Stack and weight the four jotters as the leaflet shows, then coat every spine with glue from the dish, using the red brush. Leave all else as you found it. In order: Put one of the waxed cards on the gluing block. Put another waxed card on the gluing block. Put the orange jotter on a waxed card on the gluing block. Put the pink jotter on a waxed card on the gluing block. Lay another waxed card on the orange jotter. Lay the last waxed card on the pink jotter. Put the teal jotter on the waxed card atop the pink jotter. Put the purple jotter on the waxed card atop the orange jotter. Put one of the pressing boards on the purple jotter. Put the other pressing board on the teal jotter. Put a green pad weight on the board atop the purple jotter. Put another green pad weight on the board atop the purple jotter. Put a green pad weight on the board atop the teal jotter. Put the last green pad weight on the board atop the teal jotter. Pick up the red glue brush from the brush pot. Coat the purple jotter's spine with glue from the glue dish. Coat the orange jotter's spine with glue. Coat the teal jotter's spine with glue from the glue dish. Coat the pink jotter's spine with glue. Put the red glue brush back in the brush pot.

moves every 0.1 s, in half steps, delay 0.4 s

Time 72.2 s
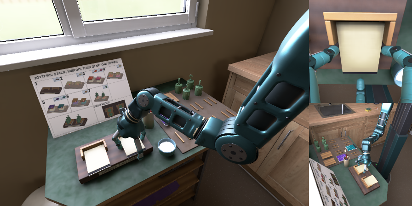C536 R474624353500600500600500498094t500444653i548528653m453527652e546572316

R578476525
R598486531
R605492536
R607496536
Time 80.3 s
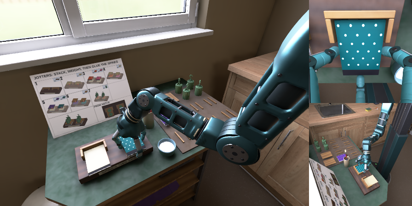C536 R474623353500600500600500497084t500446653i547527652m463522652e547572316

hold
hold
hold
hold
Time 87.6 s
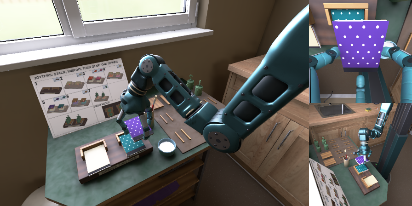C536 R480601353508599486600491498081t500448653i545526652m463521651e541570323

R407528464t500507499i491495499m503498499
R418538469i490494499m505497499
R445540482i491495499m503498500
R474534493t500505500i493496500m500500501
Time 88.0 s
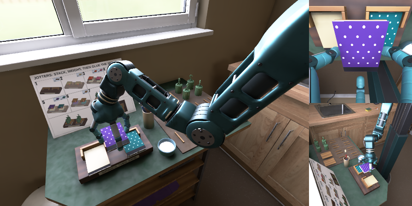C536 R459602343508599486600491498084t500448653i546526653m460523652e529566324

R492520500t500504500i494497500m497502501
R500508502t500503500i495498500m496502501
Ri496498500
Rt500503500i496498500m497502500
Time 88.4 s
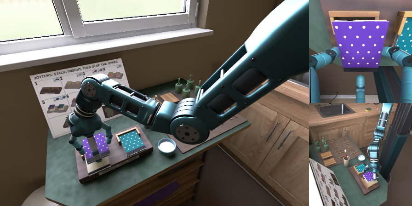C536 R444610338509599486600491498081t500448653i545526652m464521651e519562323

R500502498t500504500i494497500m500500499
R496512493t500506499i492496499m502499499
R495522487502502500500t500508499i490495499m505497499
R496534491i489494499m505497500
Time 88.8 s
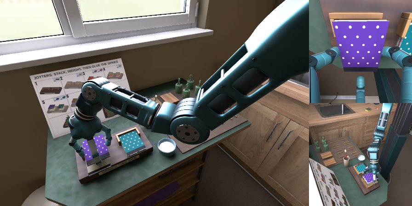C536 R444611338508599486600492498084t500448653i546526653m460523653e518562323

R497540496t500506499i491495499m502499500
R498536500t500505499i493497499m499501500
R498526500t500503500i495498500
R500516500t500501500i498499500m499500500
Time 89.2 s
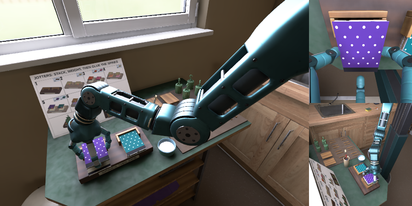C536 R443614336508599487600492497082t500449652i545526653m462522652e518562322

Rt500499500i501501500m501500500
Rt500497500i503502500m500500501
Rt500497500i504502500m499501500
Rt500496500i504502500m498501500
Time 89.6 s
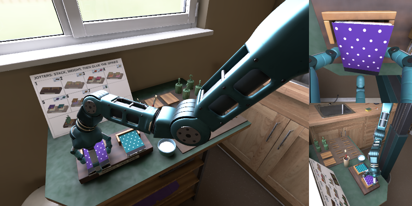C536 R443621336508599487600492497079t500450652i543525652m463522652e518562322

Rt500495500i504502500m495503500
Rt500497500i502501500m491505500
Rt500500501i500500501m491505500
Rt500501500i499500500
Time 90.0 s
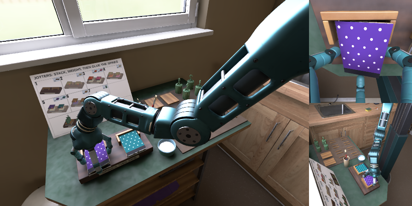C536 R443621336508599487600492497083t500447652i546527652m462522652e519562322

Rt500501500m497502500
hold
hold
R505500497498500500500t500495500i505503500m495503500
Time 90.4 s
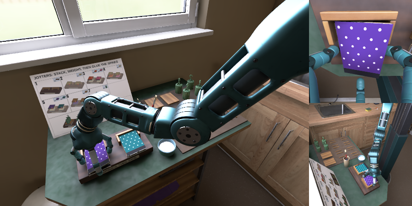C536 R443621336508599487600492497094t500444653i549528653m454527652e519562322

R509500492t500492500i507504500m493504500
R507500495498498500500
R504500497
Rt500499500
hold
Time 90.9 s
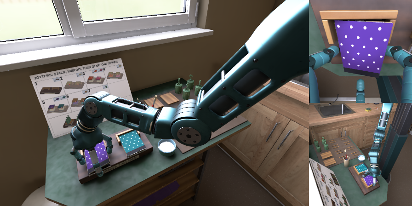C536 R443621336507599486600492497099t500442652i550529653m450529652e519562322

hold
hold
R500490500
R500482498502502502500
R498480498
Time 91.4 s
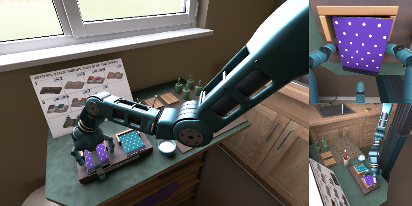C536 R444621335507599486600492498109t500437652i554531653m446531652e520563322

R497484496
R493488497
R491494496
R489500494
R491500496
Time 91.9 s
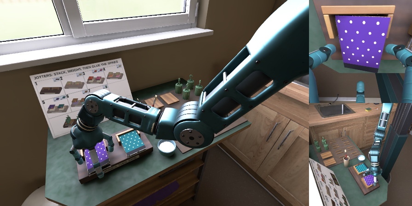C536 R444619335507599487600493497109t500437652i555531653m446531652e520563321

R500500500
R511502504
R513510505
R507516505
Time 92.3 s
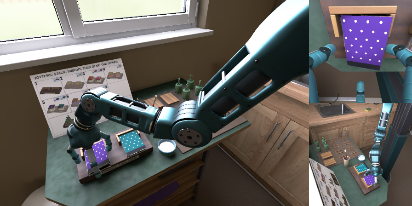C536 R442617334507599487600493497109t500437652i555532653m446531652e519562321

R503518504
R500518502
R497512505
R496504509
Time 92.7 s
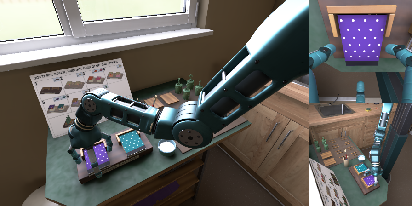C536 R443618334507599487600493497109t500437652i555532653m446531652e520563321

R496498509500500500500
hold
hold
Rt500504500i498499500m503498500
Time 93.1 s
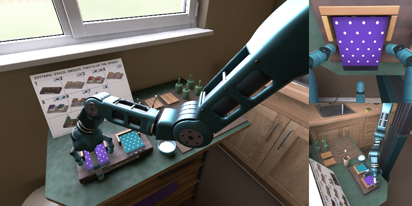C536 R443622335507599487600493497109t500437652i555532653m446531652e520563321

Rt500506500i496498500m505497500
hold
Ri496497500m504498500
Ri496498500
hold
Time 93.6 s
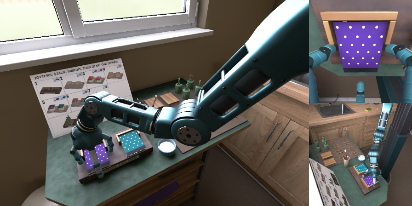C536 R443621336507599487600493497109t500438652i554531652m446531652e519562322

Rt500498500i499500500
Rt500502500i495497500m506497500
Rt500501500i499500500m501500500
Rt500502500i497498500m503499500
Rt500501500i501501500m498501500
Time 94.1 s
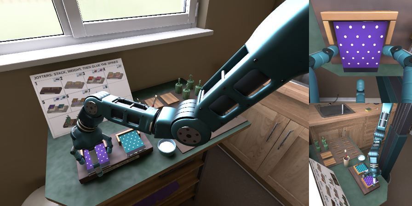C536 R443621336507599487600493497096t500443652i549528652m451528652e519562322

hold
hold
R502482498
R504464497
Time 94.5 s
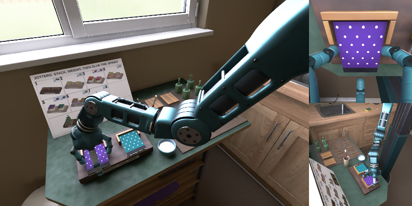C536 R443621336507599487600493497092t500444652i546527652m454527652e519562322

R509448506
R520444518
R538438539502500500500
R557438558
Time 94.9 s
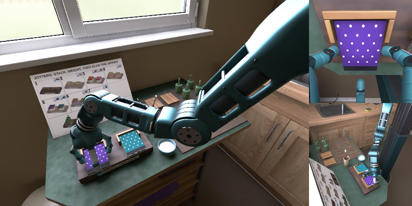C536 R443619336507599487600493497093t500444652i547527652m453527652e519562322

R567440570502500502500
R568444576
R569448580502500500500
R569452582
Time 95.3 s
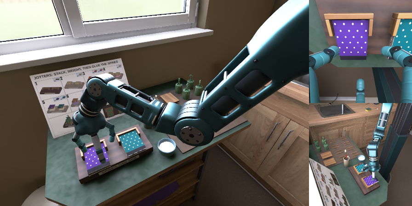C536 R448607341506599488600493497094t500444652i547527652m452527652e521563323

R568454582502500500500
R566458585504500499500
R567462589
R565464591504498499500
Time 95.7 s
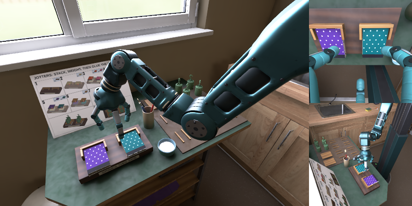C536 R462596357505599489600495497094t500444652i547527652m452527652e527565328

R562470594
R560476596504500501500
R558482598
R557488601504500501500
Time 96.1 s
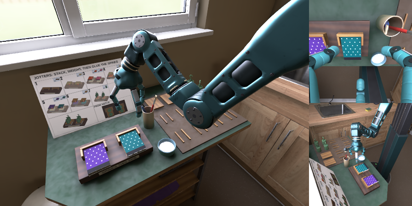C536 R476587375504599491600495497094t500444652i547527652m452527652e530563337

R555492601504500501500
R557494601504500501500
R558494598504500501500
R562494598505500503500
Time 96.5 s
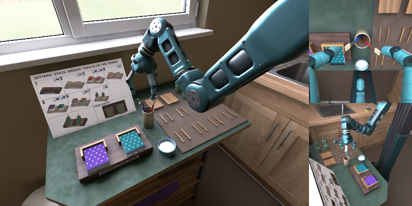C536 R488582395503600493600497497094t500444652i547527652m452527652e533559348

R566492595505500503500
R568490593506500501500
R567490589506500501500
R564492583
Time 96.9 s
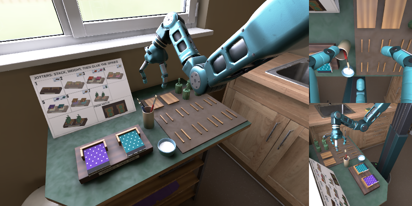C536 R500581416502600496600498497094t500444652i547527652m452527652e537552360

R549492564
R533494542502500502500
R514496520
R505500505502500500500
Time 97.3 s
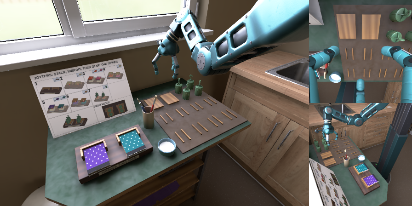C536 R514580435501600499600499497094t500444652i547527652m452527652e543543372

hold
hold
hold
R500506500
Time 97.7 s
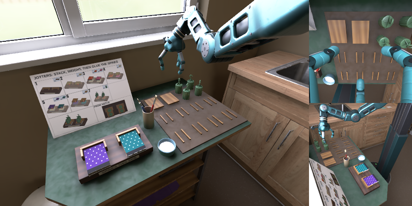C536 R520579443500600499600500497094t500444652i547527652m452527652e547535379

R500518500e500518500
R500532500e500534500
R500542500e500546500
R500550502e500548498
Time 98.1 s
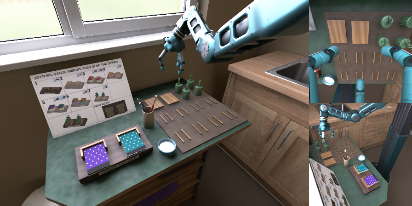C536 R520579443500600500600500497094t500444652i547527652m452527652e547536379

R500558500e500550498
R500554500e500548498
R500546500e500546498
R500542500e500544500
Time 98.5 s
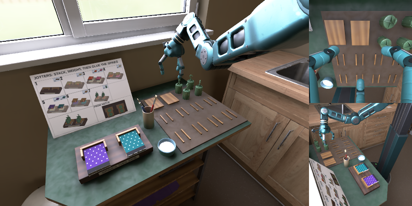C536 R520586442500600500600500497094t500444652i547527652m452527652e547542378

R500542500e500544500
R500546500e500546498
R500544500e500546498
R500546500e500546498
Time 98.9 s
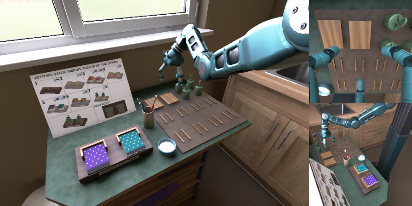C536 R520597443500600500600500497094t500444652i547527652m452527652e547551378

R500544500e500546500
R500546500e500546498
R500544500e500546500
R500538500e500546500
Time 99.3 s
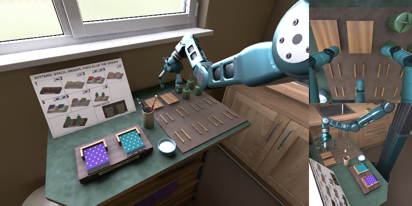C536 R520606443500600500600500497094t500444652i547527652m452527652e547561378

R500528500e500540502
R500516500
hold
hold
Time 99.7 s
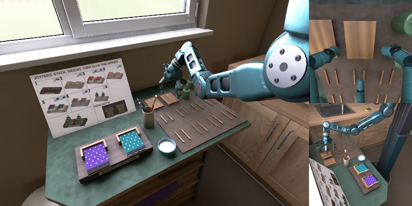C536 R520616443500600500600500497094t500444652i547527652m452527652e547570378

hold
hold
hold
R500512500
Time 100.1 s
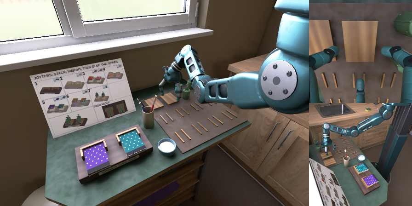C536 R520618443500600500600500497094t500444652i547527652m452527652e547575379

R498526500
R498540498
R500546498
R500540498
R500530500
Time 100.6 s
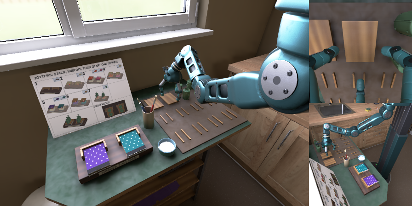C536 R520619443500600500600500497094t500444652i547527652m452527652e547576378

hold
hold
R500500500
Rt500505500i496498500m504498500
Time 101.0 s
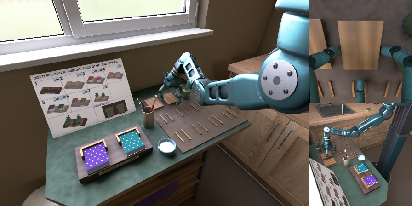C536 R520628442500600499600500497094t500444652i547527652m452527652e547577377

hold
Rt500501500i499500500m501500500
Rt500503500i495497500m504498500
Rt500506499i491495499m508495499
hold
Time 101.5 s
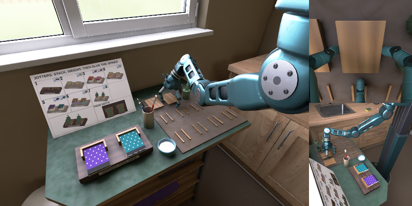C536 R520630442500600500600500497092t500445652i547527652m453527652e547578377

Rt500509499i490494499m508496499
Rm504498500
Rt500507500i492495500m500500501
Rt500505500i494496500m497502501
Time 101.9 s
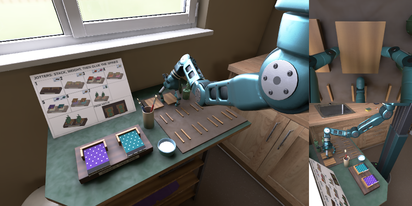C536 R520630442500600500600500497084t500447652i545526652m460523652e547578377

Rt500504500i495497500m496502501
R500490500t500503500i496498500m496502501
R500476500m497502500
R498458498
R493444495t500506499i493496499m502499499
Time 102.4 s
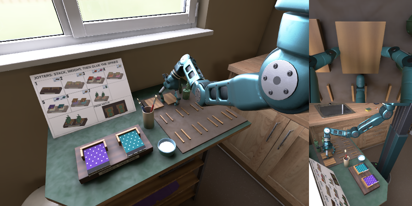C536 R520630442500600500600500497081t500448652i545526653m463521652e547578377

R477436486t500508499i490494498m505497499
R455434470m506497499
R436436458500500500500i491495499m503498500
R427438449t500506500i493496500m499501501
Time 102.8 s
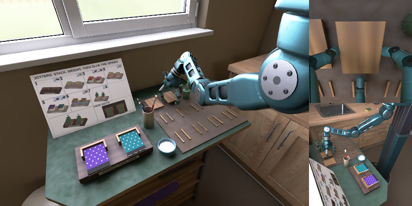C536 R520625442500600500600500497085t500447652i546526653m459523652e547577377

R422438448t500504500i495497500m497502501
R422442448i495497500m496502501
R422444448t500503500i496497500m496502500
R420444447i496498500
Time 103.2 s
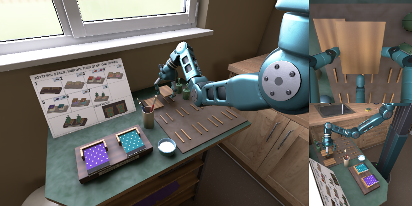C536 R512612437500600500600500497080t500448652i545526652m464521651e543578376

R420444445t500503500
R420446445t500506500i492496500m502499500
R420450445t500508499i489494499m506497499
R419452443
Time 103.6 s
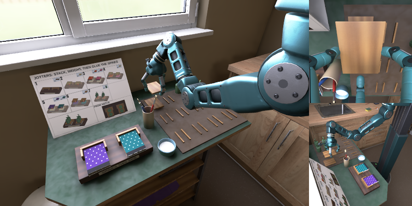C536 R496600426500600500600500497083t500448652i546526652m461523652e533577373

R423462434
R432478424t500505499i492496499m499501500
R444500413t500504500i494497500m497502501
R453518407t500504500i495497500m496503501
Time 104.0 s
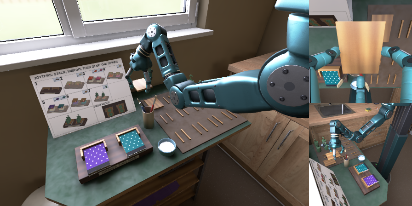C536 R479588415500600500600500497083t500448653i545526653m461522652e522574371

R460528404t500503500i496498499m496502500
R464534401m497502500
R466536401t500504500m499501500
R468538400t500506500i492496500m502499500
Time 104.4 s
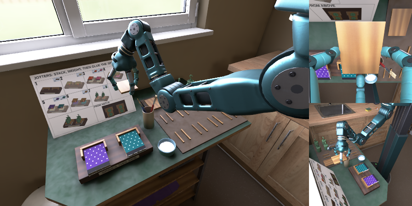C536 R465584399500600500600500497081t500448652i545526653m463521652e512574364

R468540402t500507500i490495500m505497500
R468542402t500508499
R469542404t500506499i491495499m502499499
R471544404t500505499i493496499m499501500
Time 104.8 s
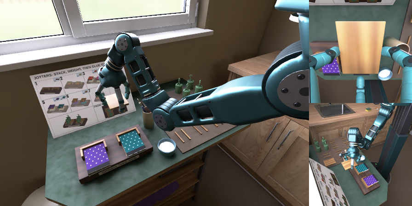C536 R457590379500600500600500497084t500448652i546526652m460523652e508582351

R471546408t500504500i495497499m497502500
R474550411t500504500i496498500m496502501
R480548429t500503500
R487538456i496498500m497502500
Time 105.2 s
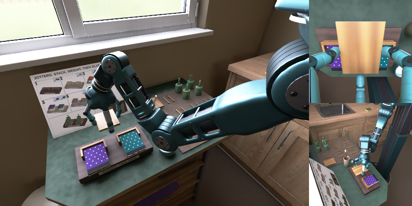C536 R450599359500600500600500497080t500448652i545526653m464521652e507590337

R494524479t500505500i494496500m501500500
R498512492t500507499i491495499m504498499
Rt500508499i489494499m506497499
hold
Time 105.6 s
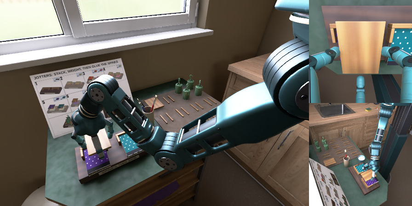C536 R445609341500600500600500497084t500448652i546526653m460523652e509595325

Rt500506500i492496499m501500500
R498504498t500504500i494497500m497502501
R496512491t500503500i495497500m495503501
R493522487500498502500t500503500i496498500
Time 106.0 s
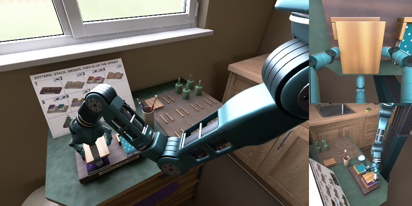C536 R444612338500600500600500497081t500448652i545526653m463522652e510597323

R494530489m497502500
R497532495t500504500i494497500m499500500
R498526498500500500500t500507499i491495499m504498499
R498516500t500504500i495498500m502499500
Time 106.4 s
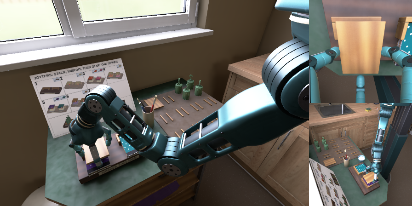C536 R444613337500600500600500497083t500448652i545526653m462522652e510597322

R500508500t500499500i501500500m499500500
Ri501501500
Rt500498500i502501500m496502500
Rt500498500i502501500
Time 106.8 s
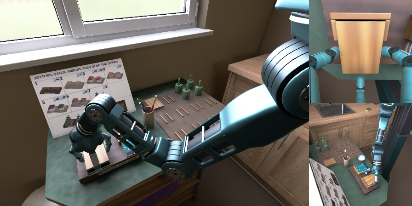C536 R443619336499600500600501498084t500448653i545526653m460523652e513599321

Rt500497500i503501500m496502500
Ri502501500m496502500
Rt500499500i500500499m494503500
Rt500501500i499500500
